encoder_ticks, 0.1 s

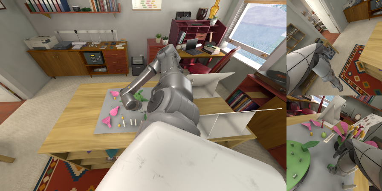R joints 36 87 -75 125 -115 96 23, 263 -478 85, 14 -18 -97, -81 -58 -1, 20, tips 14 25 134, 16 76 135, 7 47 80, -11 44 71. L joints 78 65 -45 129 73 -99 76, 587 192 483, 0 0 -100, -100 0 0, 104, tips 9 10 133, 25 -112 135, 6 -113 135, -11 -113 131. Torso joints 836. Base. Head -65 45. Camera 89 -74 697, 30 -64 -71, -90 -43 0
2457,3037,1195,3475,741,3136,2314,20,14,25,134,16,76,135,7,47,80,-11,44,71,2940,2791,1540,3514,2882,920,2908,104,9,10,133,25,-112,135,6,-113,135,-11,-113,131,836,0,0,2048,1313,2562

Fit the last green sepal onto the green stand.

2442,3007,1180,3437,746,3117,2326,20,14,25,134,17,76,135,7,47,80,-11,44,71,2939,2792,1540,3515,2881,920,2908,104,9,10,133,25,-112,135,6,-113,135,-11,-113,131,836,0,0,2048,1315,2562
